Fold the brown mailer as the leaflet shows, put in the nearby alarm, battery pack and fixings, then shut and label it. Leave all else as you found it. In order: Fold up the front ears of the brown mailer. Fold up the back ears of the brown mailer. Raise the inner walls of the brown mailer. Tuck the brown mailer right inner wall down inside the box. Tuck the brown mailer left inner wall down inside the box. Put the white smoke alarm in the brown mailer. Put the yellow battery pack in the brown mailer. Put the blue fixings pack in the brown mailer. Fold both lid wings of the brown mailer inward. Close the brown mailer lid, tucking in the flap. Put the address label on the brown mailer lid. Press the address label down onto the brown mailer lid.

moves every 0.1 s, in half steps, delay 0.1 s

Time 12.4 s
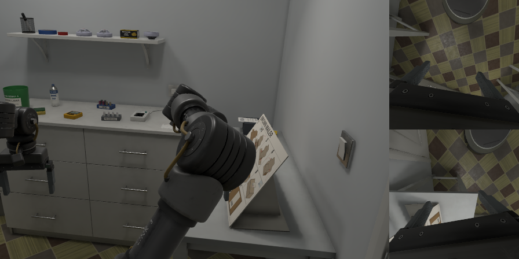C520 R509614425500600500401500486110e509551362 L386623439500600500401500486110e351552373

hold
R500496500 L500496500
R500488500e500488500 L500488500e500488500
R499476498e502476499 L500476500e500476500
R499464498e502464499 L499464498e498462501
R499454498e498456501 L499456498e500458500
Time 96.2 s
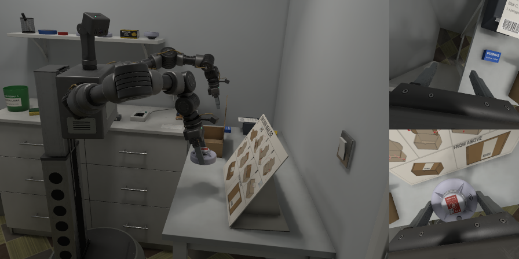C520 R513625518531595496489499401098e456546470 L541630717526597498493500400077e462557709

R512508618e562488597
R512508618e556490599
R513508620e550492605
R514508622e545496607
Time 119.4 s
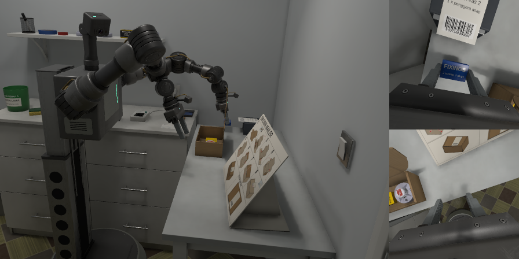C520 R493618552541590490477499403056e460522508 L552641680528596498494500400058e476560701

L396464472498506501500
L402484447499506503500
L423492422
L452498395
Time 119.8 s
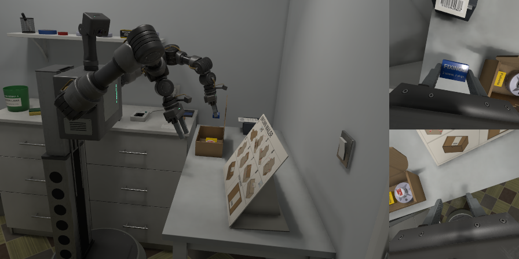C520 R493618552541590490477499403056e460522508 L533631674528596497490500400058e466552712

L475502379501502502500
L489504375e544486421
L490504378e543486413
L489504379e539490410
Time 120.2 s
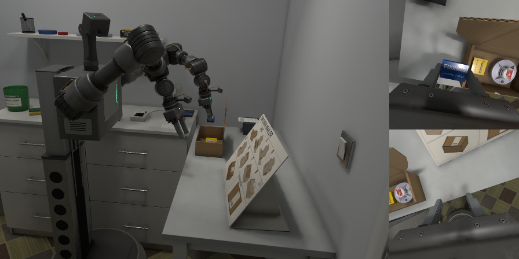C520 R493618552541590490477499403056e460522508 L526631652527596498489501401058e472549701

L490504387e535496412
L493502426
L498502468
hold
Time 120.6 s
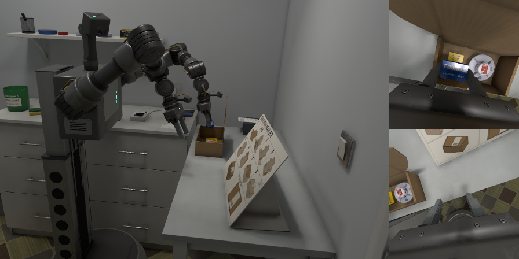C520 R493618552541590490477499403056e460522508 L524632631527596498489501401058e479548684

hold
hold
hold
L502528499
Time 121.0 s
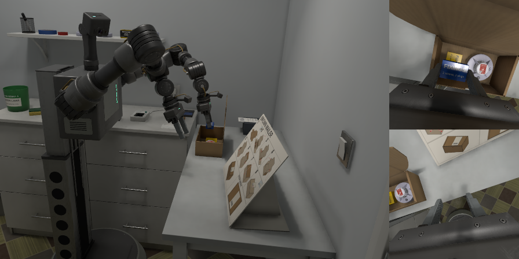C520 R493618552541590490477499403056e460522508 L524632631527596497489500401058e479548684

L504558498
L503576501
L503572501
L501558502
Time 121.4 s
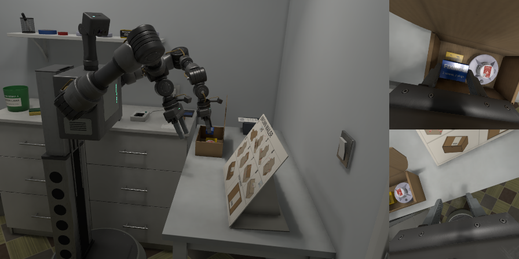C520 R493618552541590490477499403056e460522508 L525641630527596497489500401058e481554684

L499538498499500498510
L497518499499500498507
hold
hold
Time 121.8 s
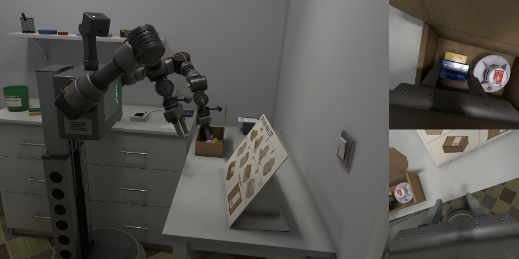C520 R493618552541590490477499403056e460522508 L525650630528596497489500401062e483560684

hold
hold
R514496507502486499500 L500452500
R528490513501472497500 L499408503500500500490e480436505
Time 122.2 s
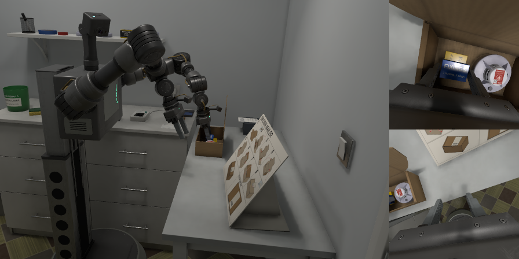C520 R493618552541590490478499402056e460522508 L525650631528596497489500401065e483560684

R535486517501464497500 L494386510500502500500
R533486518501462497500 L484398519500508500500
R535488521503462496500 L483424528496520497500
R537488522503464496500 L482450535495532494500
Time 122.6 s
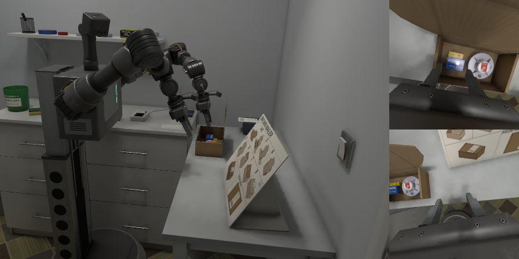C520 R500616555544590501503500400056e460525502 L523629633528596495485500401055e478548687

R536488520503464496500 L480468543495538494500
R535488518503464496500 L480474545495540494500
R535488517503464496500 L484474545493540495500
R533490518503464496500e501514479 L492474544493540495500
